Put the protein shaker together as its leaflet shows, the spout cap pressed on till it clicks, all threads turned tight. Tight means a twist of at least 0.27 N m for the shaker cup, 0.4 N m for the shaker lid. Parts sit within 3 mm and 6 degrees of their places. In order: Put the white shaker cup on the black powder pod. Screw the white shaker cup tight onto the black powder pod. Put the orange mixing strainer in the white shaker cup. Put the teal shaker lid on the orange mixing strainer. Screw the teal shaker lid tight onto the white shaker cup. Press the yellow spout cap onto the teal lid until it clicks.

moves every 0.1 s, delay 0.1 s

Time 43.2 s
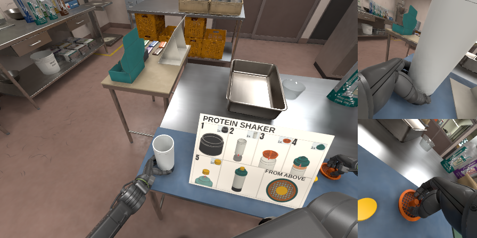C547 R662660323500600500538500593024t512521605i518558605m503557606r489558602l477560592e614592243 L486658329577550541547500412065t513499605i518422606m504420605r490423602l477424591e424626228

Rt500505500i500494500m500494500r500495500l500495500
Rt500504500i500494500m500494500r500495500l500495500
Rt500505500i500494500m500494500r500495500l500494500
Rt500505500i500494500m500494500r500495500l500494500
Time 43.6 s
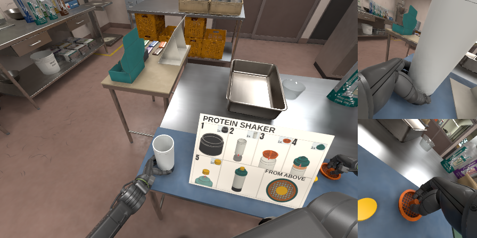C547 R662660323500600500538500593011t513526605i518550606m503550606r489552602l477553592e614592243 L486658329577550541547500412065t513499605i518422606m504420605r490423602l477424591e424626228

Rt500500499i500494500m500494500r500495500l500494500
Rt500504499i500497499m500498499r500493500l500493500
Rt501510497i500496498m500498498
Ri500498498
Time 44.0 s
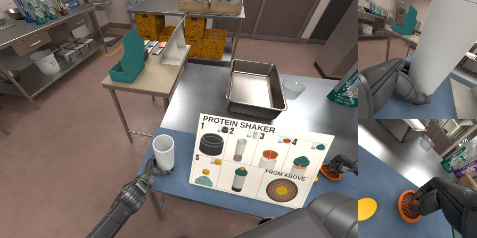C547 R662660323500600500538500593008t512526605i518547606m503547606r489545603l476546592e614592243 L486658329577550541547500412065t513499605i518422606m504420605r490423602l477424591e424626228

R499496500t501511497i500496498m500497498r500497500l501498500
R499491500t500508498
R500483500t500506499i499496499
R500477499
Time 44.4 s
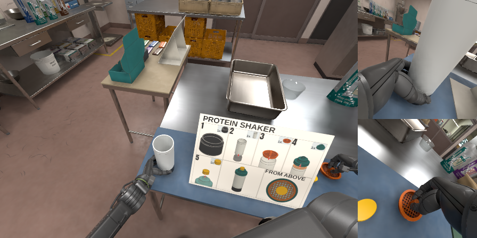C547 R662658323500600500538500593006t513529604i518548605m503548606r489541603l477543592e615592242 L486658329577550541547500412065t513499605i518422606m504420605r490423602l477424591e424626228

R500480499
R499488499
hold
hold
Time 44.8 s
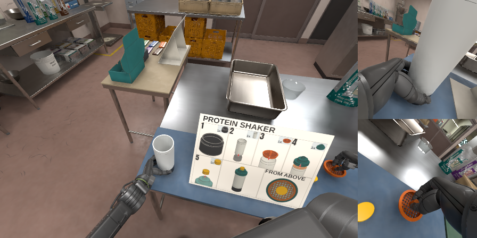C547 R662653323500600500538500593007t513528605i518548606m503548606r489541602l477543592e616589240 L486658329577550541547500412065t513499605i518422606m504420605r490423602l477424591e424626228

Lt498464494i498519499m499512499r501506500
hold
R499492500
R498479501
R496462503e505488493
R491448507e506483492
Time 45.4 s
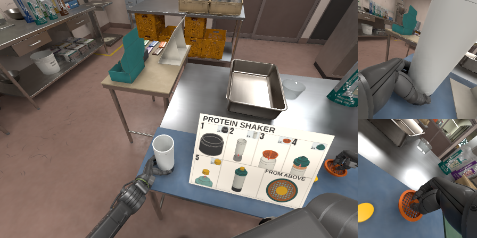C547 R662651323500600500538500593007t513528605i518548606m503548606r489541602l477543592e616588240 L486658329577550541547500412065t513499604i518422605m504421605r490423602l477424591e424626228

R485439513e507481495
R479436519t500508497i500495498e508480500
R473438524e509480506
R467442528t499509497m501496499e509482512
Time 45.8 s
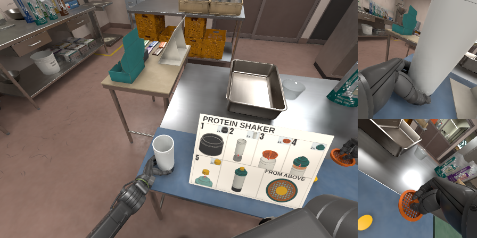C547 R658633326500600501538499593007t513528605i518548606m503548606r489541602l477543592e618583238 L486658329577550541547500412065t513499604i518422605m504421605r490423602l477424591e424627228

R462447532500501500500e508484518
R457452534e508484525
R454456536t500508498e507484528
R450460536e506484532
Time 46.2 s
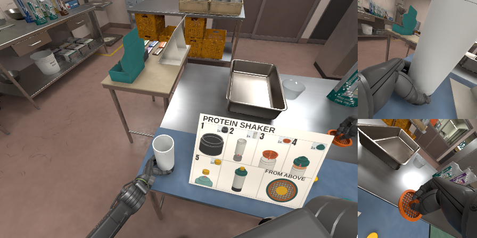C547 R647615337500600500538500592006t512529604i518547605m503548606r489541602l477543592e621577242 L486658329577550541547500412065t513499604i518422605m504421605r490423602l477424591e424627228

R448464536500501500500e505482535
R446468536e505475536
R443471536500501500500e503472540
R441474534500501501500e500471543
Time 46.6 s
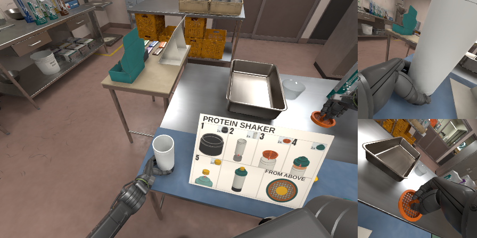C547 R630602349501600500539500592007t512528605i518547605m503548606r489541602l477543592e623571253 L486658329577550541547500412065t513499604i518422605m504421605r490423602l477424591e424627228

R439476533500501501500
R437479531
R436481530500501500500
R434482528500502500500
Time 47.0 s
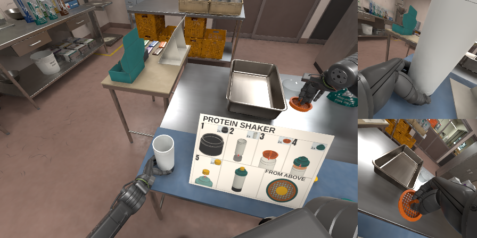C547 R611594361500600500541500591007t512528605i518547605m503548606r489541602l477543592e623561267 L486658329577550541547500412065t513499604i518422605m504421605r490423602l477424591e424627228

R433484525
R431487522500502500500t501509498m500495498
R430488519501502500500e475472545
R430490516501502500500e471470544
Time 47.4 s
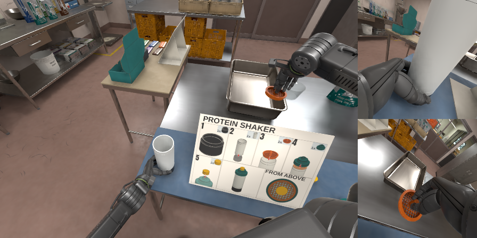C547 R589589370500600499543500590006t512529605i518547605m503548606r489541602l477543592e618552283 L486658329577550541547500412065t513499604i518422605m504421605r490423602l477424591e424627227

R429491513501502500500
R429493509500502500500
R427495504500502501500e459469539
R427497500500503501500e456467535
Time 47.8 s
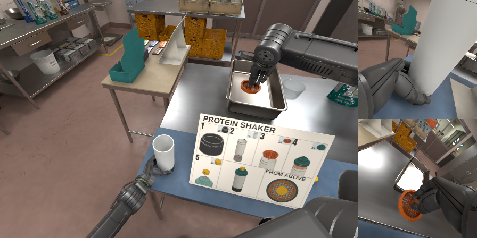C547 R566586375501600500545500589006t513529605i518547605m503548606r489541602l477543592e608542298 L486658329577550541547500412065t513499604i518422605m504421605r490423602l477424591e424627227

R427498494e450463532
R428500489500503500500e447465528
R429501483500503500500e445467524
R431503478500504500500e443469520
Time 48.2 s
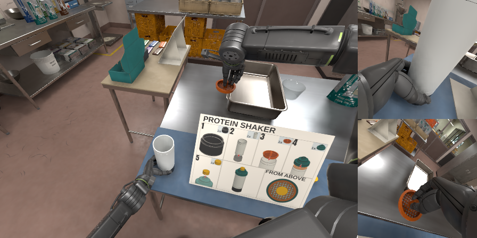C547 R542586375500600500548500588006t513529605i518547605m503548606r489541602l477543592e592531309 L486658329577550541547500412065t513499604i518422605m504421605r490423602l477424591e425627227

R433505473500504500500e442472516
R435508467500504500500e439471511
R439510462500504500500e436469504
R442511457500504501500m501494497e432466497
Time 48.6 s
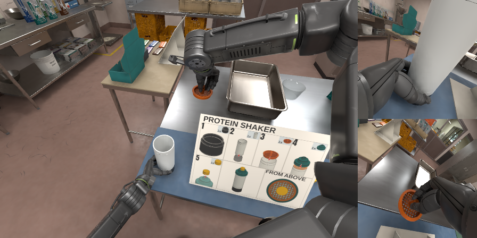C547 R520588367501600500552500586006t513529605i518547605m503548606r489541602l477543592e573521315 L486658329577550541547500412065t513499604i518422605m504421605r490423602l477424591e425627227

R447514453500505501500e431468491
R451516449500505500500e431473487
R456520447499506500500e434482486
R461524445499507500500e440493490
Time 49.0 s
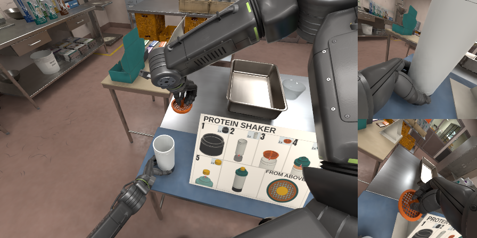C547 R501592352500600501556499583006t513529605i518547605m503548606r489541602l477543592e551510313 L487658329577550541547500412065t514499604i518422605m504421605r490423602l477424591e425627227

R468528447499507500500e449503494
R476531453500507500500
R484531465500506500500
R491529477499506500500
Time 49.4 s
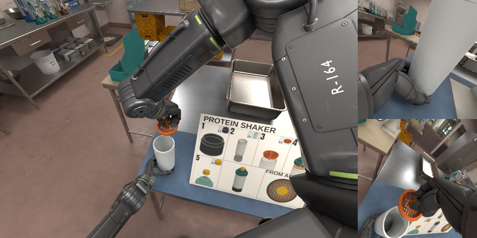C547 R490601336500600501563499578006t513529605i518547605m503548606r489541602l477543592e532509311 L487658329577550541547500412065t514499604i518422605m504421605r490423602l477424591e425627227

R495522487499504501500
R498513494
hold
hold
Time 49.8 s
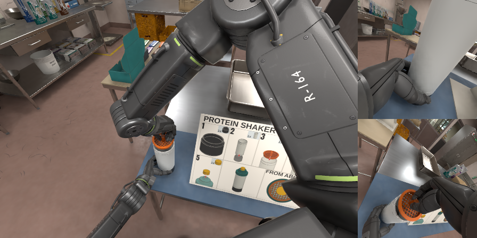C547 R487609330500600500567500575006t513529605i518547605m503548606r489541602l477543592e526514312 L487658329577550541547500412065t514499604i518422605m504421605r490423602l477424591e425627227

hold
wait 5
R502500499 Lt497464495i500519500m501511500r499506500
hold
hold
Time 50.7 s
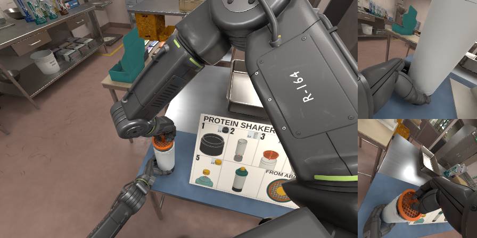C547 R487610330500600500567500575006t513529605i518547605m503548606r489541602l477543592e526514312 L487658329577550541547500412065t513499604i518422605m504421605r490423602l477424591e425627227

hold
hold
R500502500499500499500
R500504501497500499500
R500506501
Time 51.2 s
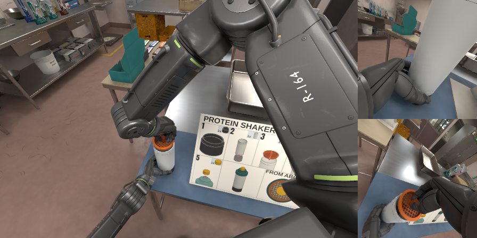C547 R487610330500600499567500575006t513529605i518547605m503548606r489541602l477543592e526515312 L487658329577550541547500412065t513499604i518422605m504421605r489423602l477424591e425627227

R500506500
R500506499
R501506499
R501506499
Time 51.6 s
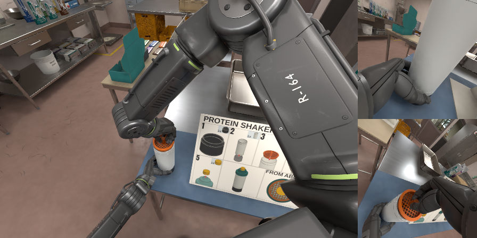C547 R487612330501600497567502574006t513529605i518547605m503548606r489541602l477543592e526516313 L487658329577550541547500412065t513499604i518422605m504421605r489423602l477424591e425627227

R501506500
R500506499
R500505499
hold
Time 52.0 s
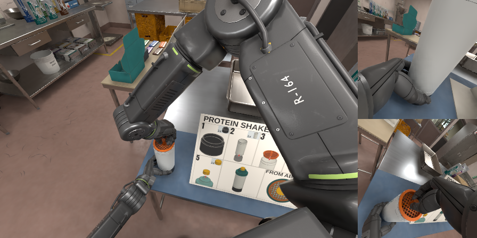C547 R487615330501600497567502575006t513529605i518547605m503548606r489541602l477543592e525518314 L487658329577550541547500412065t513499604i518422605m504421605r489423602l477424591e425627227

R501501500
hold
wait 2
R500499499t499507497i499497499m500497498 Lr501506500
R500498499t500502500i500499500m500499500
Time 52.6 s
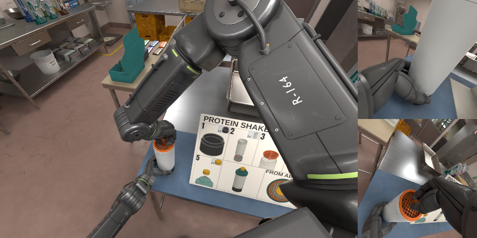C547 R487615330501600497567502574006t513529605i518547605m503548606r489541602l477543592e525518314 L487658329577550541547500412065t513499604i518422605m504421605r489423602l477424591e425627227

R500496499t500499500i500501500m500501500r500501500
R501494499t500499500i500501500m500501500r500502500l500502500
R501490499t500498500i500502500m500502500r500503500l500503500
R501486500t500501500i500499500m500499500r500501500l500501500
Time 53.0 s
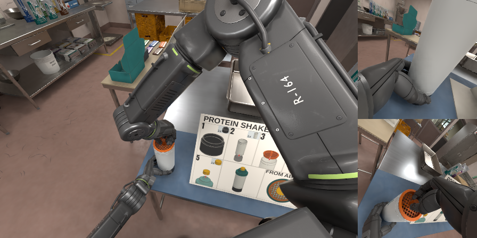C547 R487614330501600497567502575009t513527605i518549606m503549606r489541602l477543592e525518314 L487658329577550541547500412065t513499604i519422605m504421605r490423602l477424591e425627227

R503477502500499500500t500498500i500502500m500502500r500503500l500503500e510484494
R506468506500497500500t500493499i500508499m500508499r500511500l500510500
R515459516500495500500t500488499i500514499m500513499r500517500l500518500
R525456527500494500500t500485499i500517500m500517499r500519500l500521500
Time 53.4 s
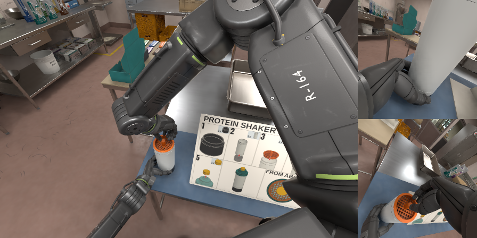C547 R488608331501600497566502575014t513525605i518551605m503552606r489546602l477548592e528513312 L487658329577550541547500412065t513499604i519422605m504421605r490423602l477424591e425627227

R537460536501494500500t500483500i500518500m501514500r500518500l498521500
R545466542501494500500t500483500i500518500m501516500r500519500l500516498e555485496
R551474544501495500500t500485500i500515500m500516500r500515500l501512497e556491496 L500502499
R555480543501495500500m500512500r500513499l501508497e555497496
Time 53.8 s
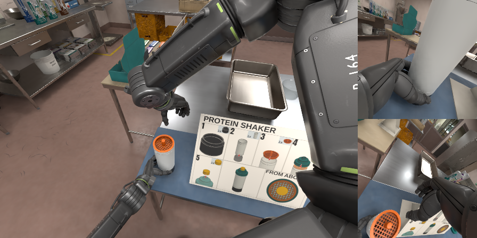C547 R498595341500600498560502580053t512506605i518573605m504570605r489570603l476574592e544506311 L487658329577550541547500412065t513499604i519422605m504421605r490423602l477424591e425627227

R558487541501496500500e555502496
R560491539501496500500l499504498
R562495537501496500500r500502500l500502499e557515496
R564498535501496500500e561524496
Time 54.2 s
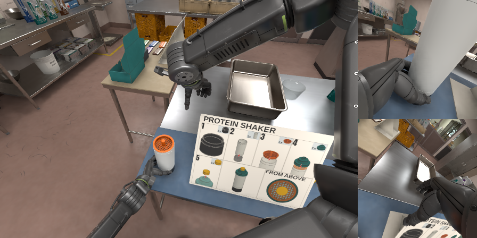C547 R516589355500600498556502583073t512496604i518582605m503582605r489582602l477582589e563506309 L487658329577550541547500412065t513499604i519422605m504421605r490423602l477424591e425627227

R566500531501497499500e563532494
R568503528501497499500e562536491
R569505523501497499500e561539486
R570507520501497500500e557540482
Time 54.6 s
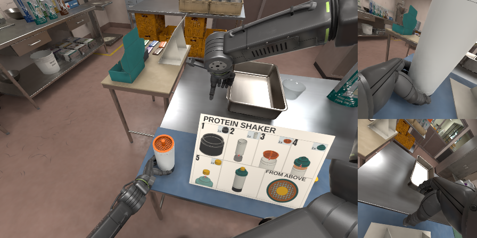C547 R538589366500600498552501585073t512496604i518582605m503582605r489583602l477582589e583515306 L486658329577550541547500412065t513499604i519422605m505421605r490423602l477424591e425627227

R570510515501497500500e555545478
R571511511501497500500e552551474
R571513505e549558470 Lt498464495m499511500
R571514500501498499500e544558465
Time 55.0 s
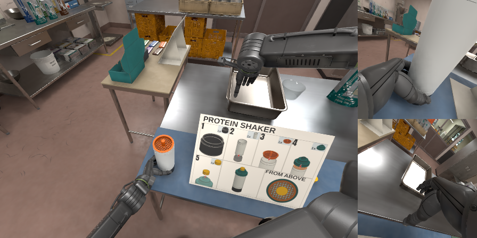C547 R561592372499600499549501587073t512496604i518582605m503582605r489583602l477582589e602529299 L486658329577550541547500412065t513499604i519422605m505421605r490423602l477424591e425627227

R571516495501498499500e537555463
R571517490500498499500e532549459
R569518484500498499500e526544456
R568519479500498499500e522538454 Le501500500
